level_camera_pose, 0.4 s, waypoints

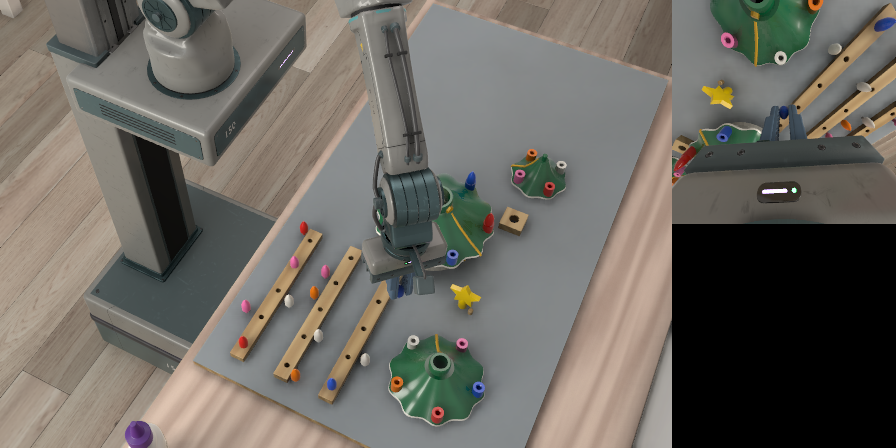R 98 1075 654, 0 100 0, -95 0 -31, 13. Base. Camera 1155, 0 81 58, 100 0 0
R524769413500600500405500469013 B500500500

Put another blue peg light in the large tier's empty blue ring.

R540758425500600500405500467008
